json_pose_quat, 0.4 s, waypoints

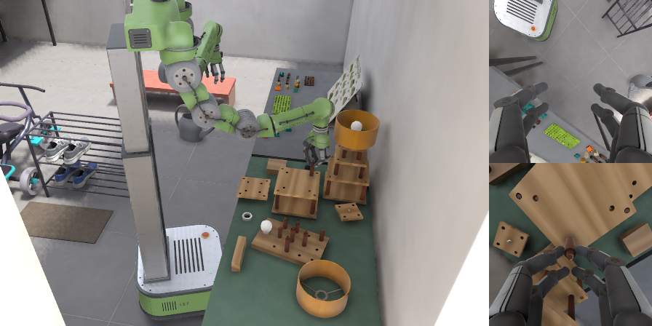R 604 -165 185, 0 0 -100, -53 85 0, 14, tips 18 -15 147, 18 15 147, -18 9 145, -18 -9 145. L 266 541 265, 0 0 -100, -37 93 0, 69, tips 18 43 147, 18 -43 147, -18 -43 146, -18 43 147. Base. Camera 48 -1525 1228, 15 79 -59, 98 -18 1
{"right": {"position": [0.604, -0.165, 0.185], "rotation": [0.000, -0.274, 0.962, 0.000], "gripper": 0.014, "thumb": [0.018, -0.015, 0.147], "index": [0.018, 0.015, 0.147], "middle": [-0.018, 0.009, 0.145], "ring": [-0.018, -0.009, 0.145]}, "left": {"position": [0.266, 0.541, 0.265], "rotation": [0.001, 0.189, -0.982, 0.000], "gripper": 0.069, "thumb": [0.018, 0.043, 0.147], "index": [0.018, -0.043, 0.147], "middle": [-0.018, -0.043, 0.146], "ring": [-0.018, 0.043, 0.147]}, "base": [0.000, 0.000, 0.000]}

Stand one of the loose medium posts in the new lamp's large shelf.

{"right": {"gripper": 0.016, "thumb": [0.018, -0.017, 0.147], "index": [0.018, 0.016, 0.147], "ring": [-0.018, -0.010, 0.145]}, "left": {"gripper": 0.070, "index": [0.018, -0.043, 0.146], "ring": [-0.018, 0.042, 0.146]}}
